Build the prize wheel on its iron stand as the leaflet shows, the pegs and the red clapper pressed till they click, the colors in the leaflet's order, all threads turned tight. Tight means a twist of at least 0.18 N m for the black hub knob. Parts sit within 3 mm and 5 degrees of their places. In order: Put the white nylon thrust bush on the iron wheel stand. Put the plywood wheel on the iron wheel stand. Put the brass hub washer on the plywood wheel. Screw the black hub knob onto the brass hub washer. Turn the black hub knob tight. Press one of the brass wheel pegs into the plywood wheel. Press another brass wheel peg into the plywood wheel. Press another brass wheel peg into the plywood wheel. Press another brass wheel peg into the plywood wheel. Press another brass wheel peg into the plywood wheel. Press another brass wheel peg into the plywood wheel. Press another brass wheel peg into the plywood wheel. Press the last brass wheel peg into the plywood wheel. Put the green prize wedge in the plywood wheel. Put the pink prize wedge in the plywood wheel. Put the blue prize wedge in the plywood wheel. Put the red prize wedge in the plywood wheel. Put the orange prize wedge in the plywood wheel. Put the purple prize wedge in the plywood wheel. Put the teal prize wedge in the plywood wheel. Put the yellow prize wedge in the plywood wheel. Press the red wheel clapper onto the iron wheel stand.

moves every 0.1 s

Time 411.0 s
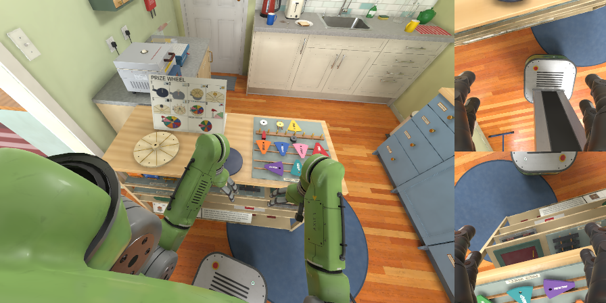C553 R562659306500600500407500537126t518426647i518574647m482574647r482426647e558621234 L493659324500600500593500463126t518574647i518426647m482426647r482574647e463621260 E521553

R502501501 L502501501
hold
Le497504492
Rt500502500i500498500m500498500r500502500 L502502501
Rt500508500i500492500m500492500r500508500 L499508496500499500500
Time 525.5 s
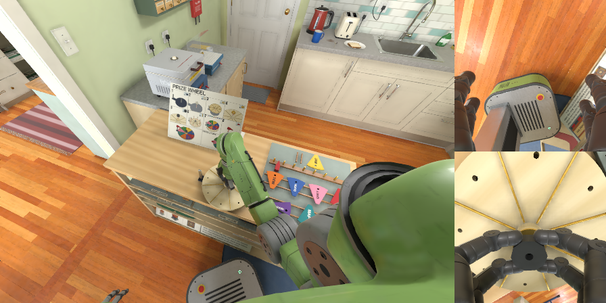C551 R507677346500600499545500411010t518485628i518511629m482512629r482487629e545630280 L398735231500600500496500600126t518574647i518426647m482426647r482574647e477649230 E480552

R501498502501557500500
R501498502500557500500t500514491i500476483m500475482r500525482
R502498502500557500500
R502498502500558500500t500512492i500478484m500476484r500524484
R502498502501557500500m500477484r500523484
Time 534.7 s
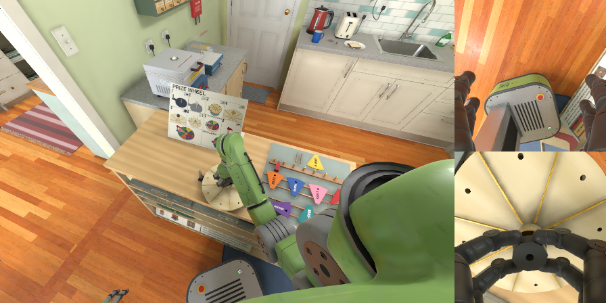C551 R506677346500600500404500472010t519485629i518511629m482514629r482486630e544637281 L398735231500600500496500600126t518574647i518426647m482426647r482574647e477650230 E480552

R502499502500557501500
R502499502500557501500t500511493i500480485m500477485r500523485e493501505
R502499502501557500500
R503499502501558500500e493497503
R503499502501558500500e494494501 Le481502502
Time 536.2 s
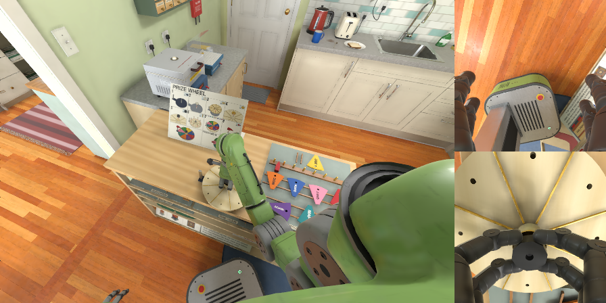C552 R507678346500600500525500597010t519485629i518511629m482513630r482486630e544641282 L399736230500600500496500600126t518574647i518426647m482426647r482574647e477650229 E480552

Rt500499500i500500501m500500501r500501500
R502500500t500498500i500501500m500501500r500499500
Rt500498499i500501499m500502499
Rt500497500i500502499m500502499r500499499
Rt500494500i500507499m500506499r500496499
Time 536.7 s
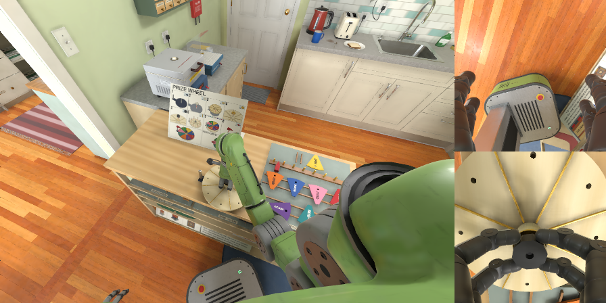C551 R506677346500600500524499597015t519482629i518514631m482516631r482483631e543641282 L398736231500600500496500600126t518574647i518426647m482426647r482574647e477650230 E480552

Rt499492501i500514499m500511499r500490499
Ri500515499r500489500
Rt499497501i500508500m500506500r500493500
Rt500499501i500502501r500498501
Ri500498501m500500501r500501501
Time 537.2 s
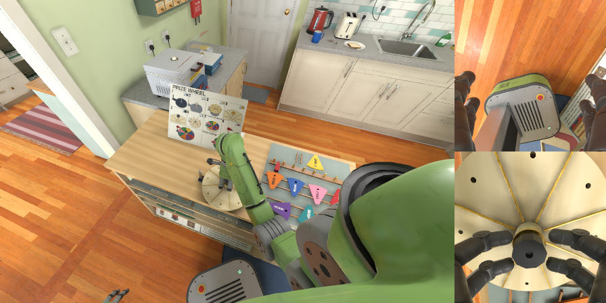C551 R506677346500600501524499597036t518475630i518527630m482526630r482473630e543641282 L398736231500600500496500600126t518574647i518426647m482426647r482574647e477650230 E480552

hold
Ri500499500r500501500
R502502500500499500500
R502501500500492500500
R502501500499483500500
R501502500499467500500
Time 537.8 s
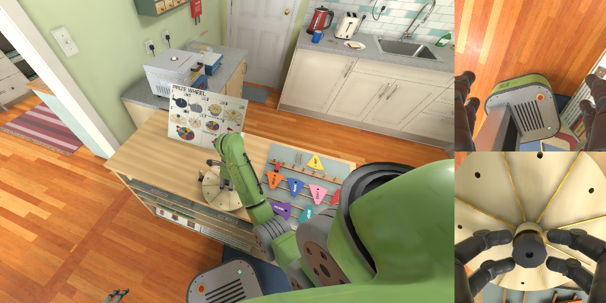C551 R507677346500600500513500599035t519475630i518526631m482526631r482474631e543640282 L398736231500600500496500600126t518574647i518426647m482426647r482574647e477650230 E480552

R501502500500454500500
R502502500500447500500
R502501500500445500500
R502501500500445500500e495487498 Le482505502
R501501500500446500500
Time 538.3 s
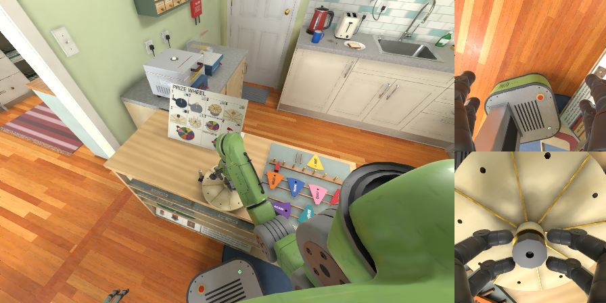C551 R506677346500600500428500570035t519475630i518526631m482526631r482474631e544636281 L398736231500600500496500600126t518574647i518426647m482426647r482574647e477650230 E480552

R502501500500446500500
R502501501500445500500
R502501501500445500500
R501501500500446500500
R502501500500446500500
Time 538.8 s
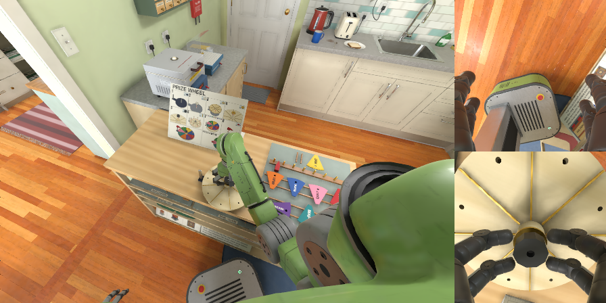C551 R507677346500600500402500479035t519475630i518526631m482526631r482474631e545632280 L398736231500600500496500600126t518574647i518426647m482426647r482574647e477650230 E480552

R501501500500445500500
R502501500500445500500
R501501500500445500500e495486500 Le482505502
R502501500500446500500
R502501500500446500500
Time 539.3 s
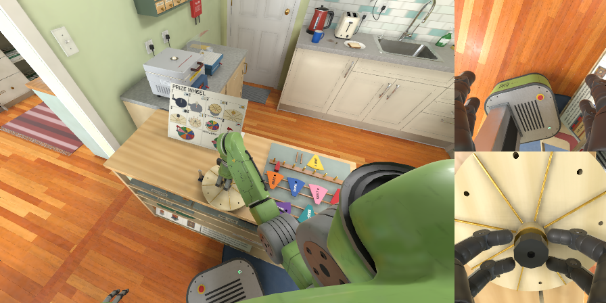C551 R506677346499600500455500411035t519475630i518526631m482526631r482474631e545627279 L398735231500600500496500600126t518574647i518426647m482426647r482574647e477650230 E480552

R502501500500446500500
R501501500500446500500
R501501500500445500500
R502501500500445500500
R502501500500446500500
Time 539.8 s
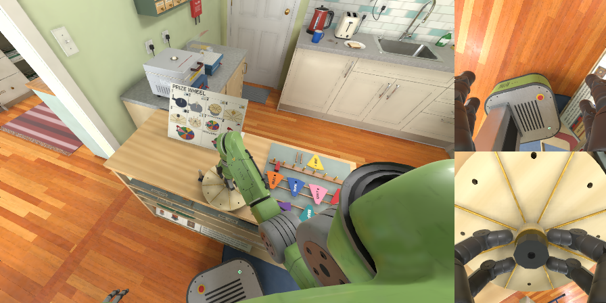C551 R506677346500600499558500419035t519475630i518526631m482526631r482474631e545622279 L398735231500600500496500600126t518574647i518426647m482426647r482574647e477650230 E480552

R502501500500446500500t500502500i500497500m500497500r500503500e495495501
R501501500500445500500t500508500i500491500m500491500r500509500e494500501 Le482501502
R501501500500448500500t500511500i500488500m500488500r500512500
R502501500500460500500t500510500i500488500m500488500r500512500
R502502500500474500500t500507500i500495500m500498500r500505500
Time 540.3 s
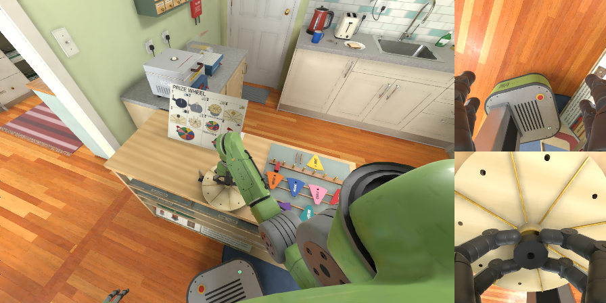C551 R506677346501600499600499495016t519484631i518516631m482516631r482483631e545622279 L398736231500600500496500600126t518574647i518426647m482426647r482574647e477650230 E480552

R502501501500487500500t500497499i500494497m500495497r500506497
Rt500505494i500482488m500482488r500518488
Rt500512489i500473479m500472479r500528479
R501500501500501501500t500510493i500480486m500479486r500522485
R501499501500508501500t499510494i500480487m500480487r500523485
